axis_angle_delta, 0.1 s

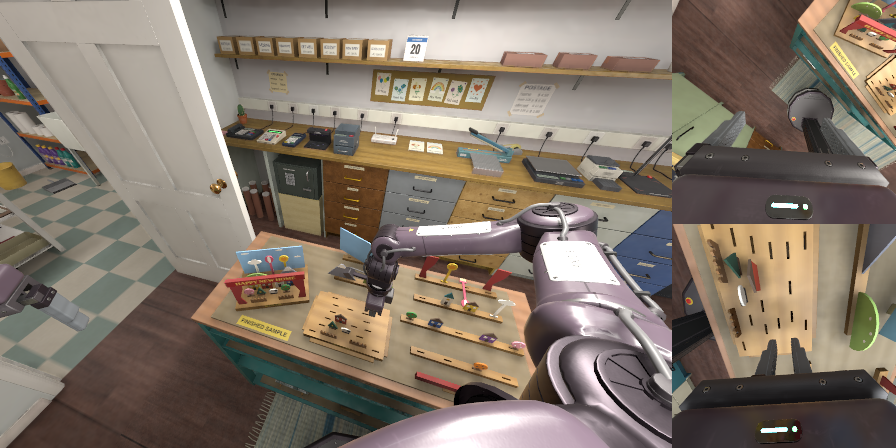R 403 -264 108, 0 0 -100, 77 -64 0, 20. L 418 343 431, 0 0 -100, -1 -100 0, 110. Base. Head -22 42. Camera 121 -20 776, 69 -29 -67, -38 -93 1

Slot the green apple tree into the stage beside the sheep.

right position: -1.9 -5.5 0.0; rotation: 0.03 0.99 -0.14 0.1
left position: 0.0 0.0 0.0; rotation: 0.56 -0.80 0.20 0.1
base: 0.0 0.0 0.0
